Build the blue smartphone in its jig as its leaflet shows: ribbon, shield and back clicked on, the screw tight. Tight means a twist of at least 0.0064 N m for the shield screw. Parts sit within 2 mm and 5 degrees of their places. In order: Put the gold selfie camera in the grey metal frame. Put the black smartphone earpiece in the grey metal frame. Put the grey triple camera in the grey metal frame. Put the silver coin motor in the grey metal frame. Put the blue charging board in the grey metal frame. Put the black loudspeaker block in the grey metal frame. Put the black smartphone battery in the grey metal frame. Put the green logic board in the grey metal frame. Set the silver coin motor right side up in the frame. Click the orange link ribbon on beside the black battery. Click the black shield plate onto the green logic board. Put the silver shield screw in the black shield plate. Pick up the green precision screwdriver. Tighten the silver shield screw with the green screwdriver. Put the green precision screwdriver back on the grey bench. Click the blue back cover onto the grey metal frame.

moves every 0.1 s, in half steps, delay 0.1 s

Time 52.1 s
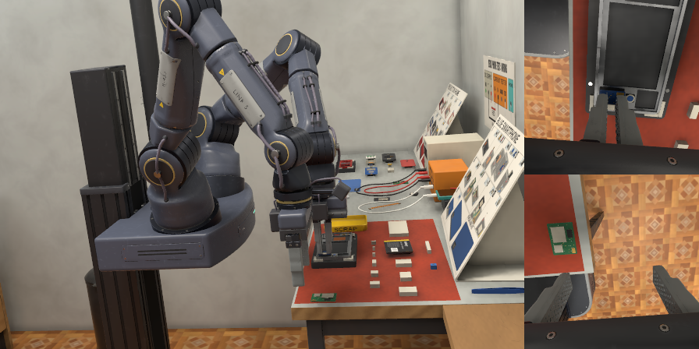C512 R509604512501600500484500401087e470481536 L524617572500600500599500485008e521508633

L498508502
L498506502500500500504
hold
hold
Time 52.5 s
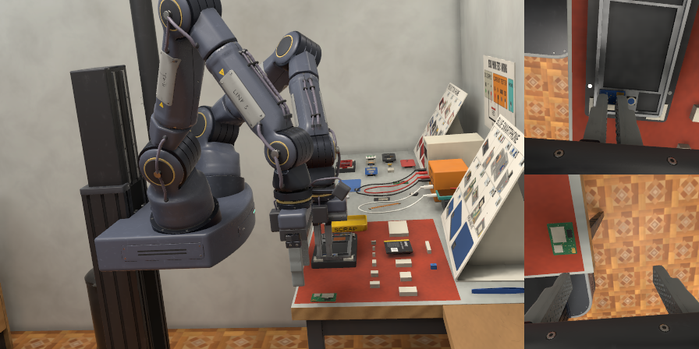C512 R509604512501600500484500401087e470481536 L524618572500600500599500485009e522509632

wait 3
L498500504
hold
L500500506
hold
L500500506
L500500508
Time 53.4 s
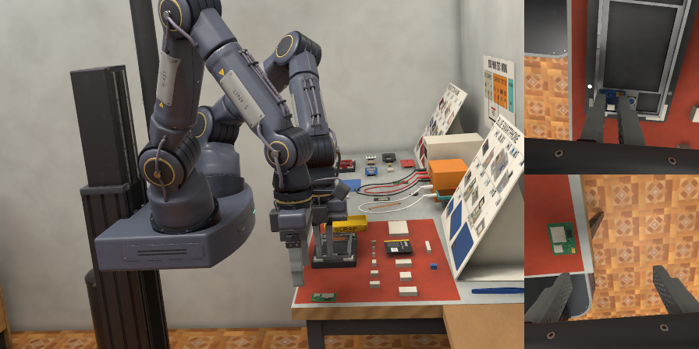C512 R509604511501600500484500401087e470481536 L524618572500600500599500485012e522509632

hold
hold
L498500504500500498497
hold
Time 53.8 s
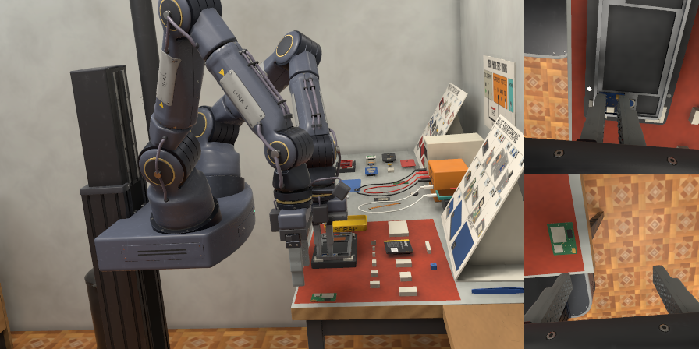C512 R509604512501600500484500401087e470481536 L525618573500600500599500485012e522509633

hold
L498500502
hold
L498498500500500500497
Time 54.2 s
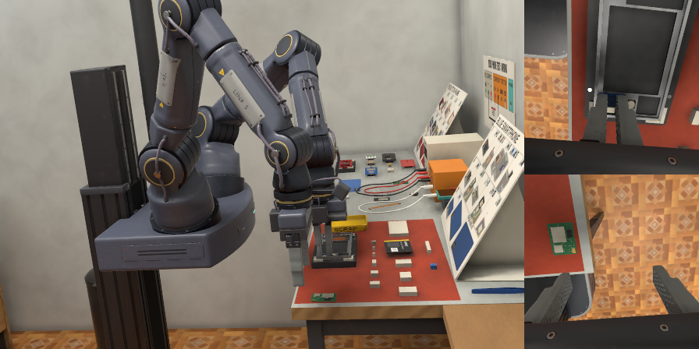C512 R509604512501600500484500401087e470481536 L525619573500600500599500485009e521509632

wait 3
L500498500
L500496500
hold
L498498502500500500505
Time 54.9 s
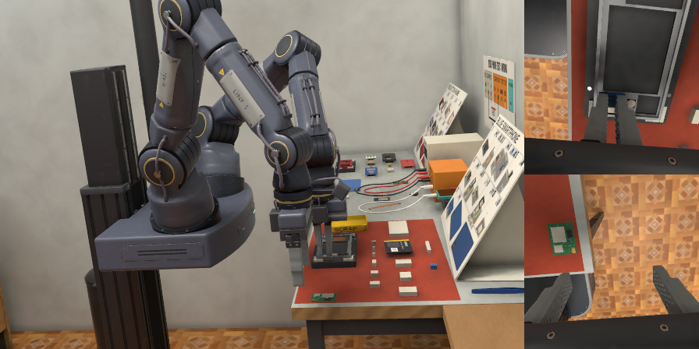C512 R509604512501600500484500401087e470481536 L525618572500600500599500485008e521509632

hold
hold
hold
hold
hold
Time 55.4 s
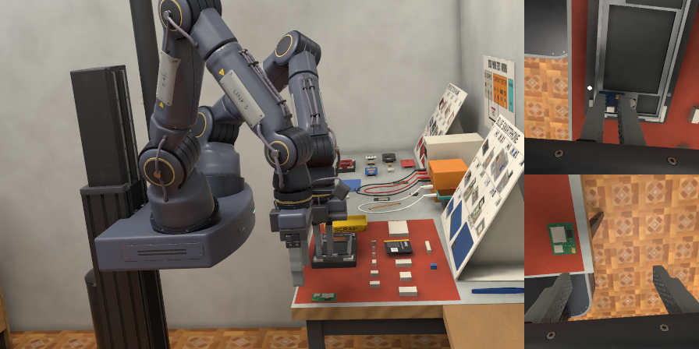C512 R509604512501600500484500401087e470481536 L525618572500600500599500485013e521509632

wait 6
L498496502
L500492502500502500500
L506492500
L514496498
L512502500
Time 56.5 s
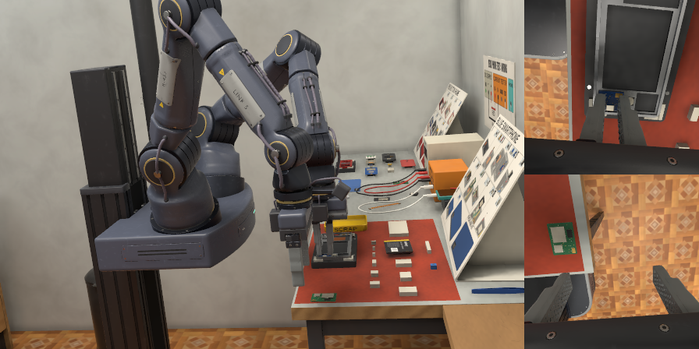C512 R509604512501600500484500401087e470481536 L525617572500600500599500484013e522509632

hold
L500502504
hold
L500500506
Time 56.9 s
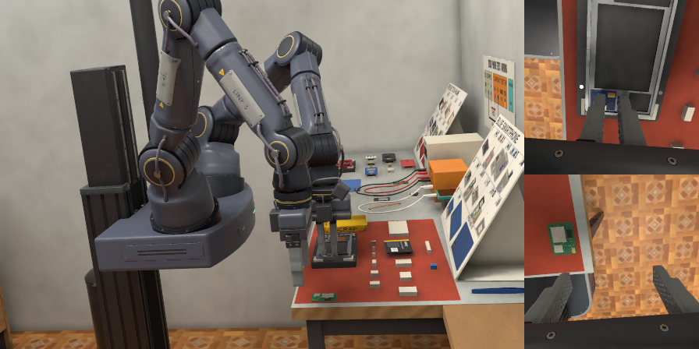C512 R509604512501600500484500401087e470481536 L527618572500600500599500484013e522509633

hold
L500500508
hold
L498498506
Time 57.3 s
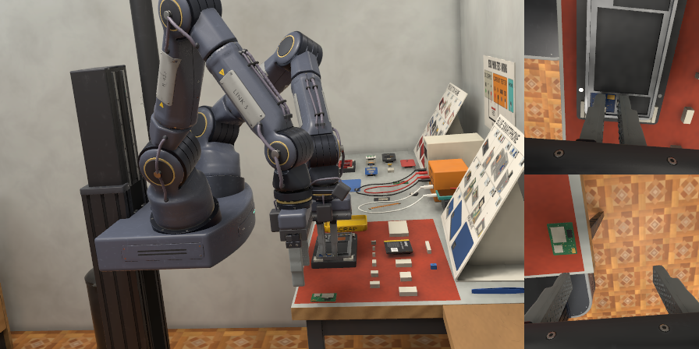C512 R509604512501600500484500401087e470481536 L527618573500600500599500484013e522509633

hold
L500496504
L500494502
hold
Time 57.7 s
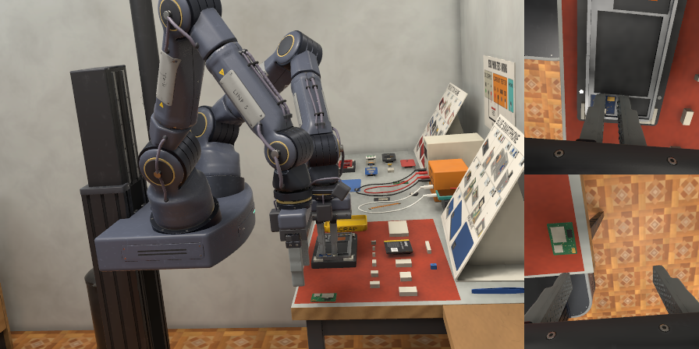C512 R509604512501600500484500401087e470481536 L527618573500600500599500484013e522509633

hold
hold
L498490502
L498480502498500500516
L500462504
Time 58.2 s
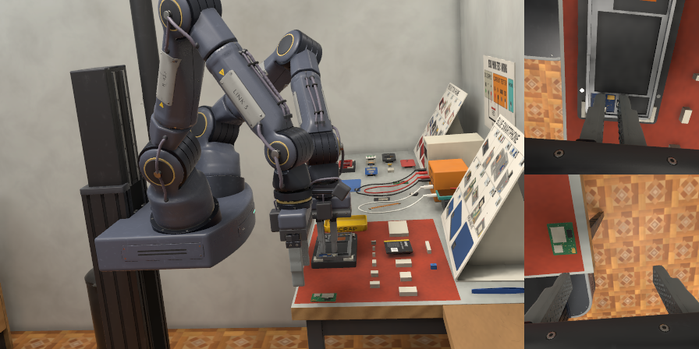C512 R509604512501600500484500401087e470481536 L527616573500600500599500484013e522508634

L506450512500500500500
L524456544506504500500
L544470578508506500500
L560484602510506498500
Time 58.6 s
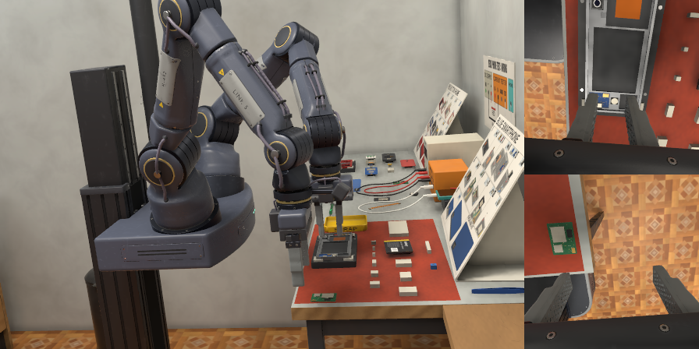C512 R509604511501600500484500401087e470481536 L532607581500600503598500481029e522502643

L564494608510508498500e518490570
L564498610512508498500e516496566
L564500608512508498500e512496564
L564498608510508496500
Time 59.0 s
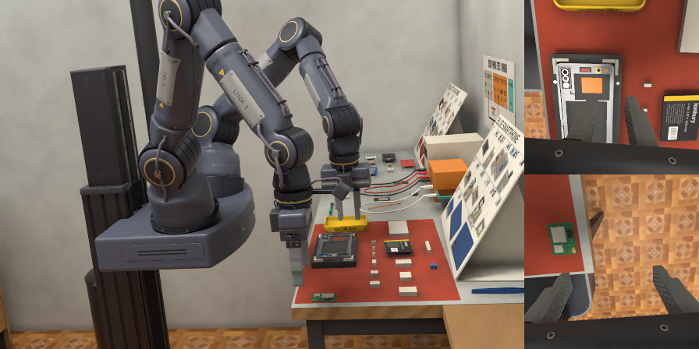C512 R509604512501600500484500401087e470481536 L544607601502600509597500477029e525501654

L564498610510508496500
L566498612512508496500
L564498608512508496500
L564498608510506496500
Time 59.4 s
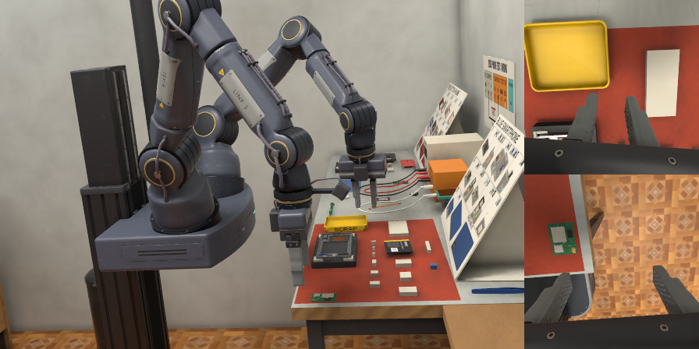C512 R509604512501600500484500401087e470481536 L558607623505598517596500471029e526499666

L564498610510506496500
L564498610510508496500
L566498608512508496500
L564498606512508496500
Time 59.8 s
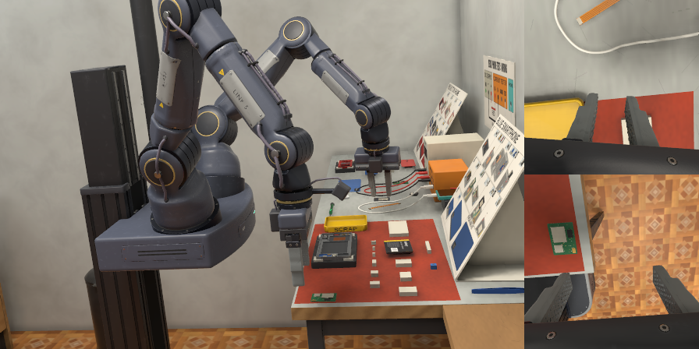C512 R509604512501600500484500401087e470481536 L572606646509597523594500466029e526500676

L564498606510508496500
L566498608510508494500
L566498608510508494500e508520540
L564498606510508494500
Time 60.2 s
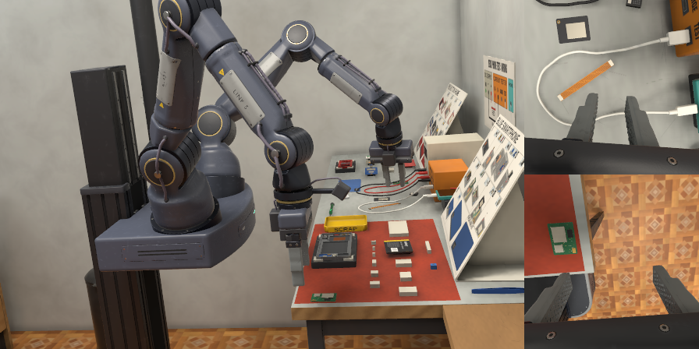C512 R509604512501600500484500401087e470481536 L588606671513594530592500460029e527503686

L564500608510508496500
L558512598510508496500
L550528584508506496500
L530542550
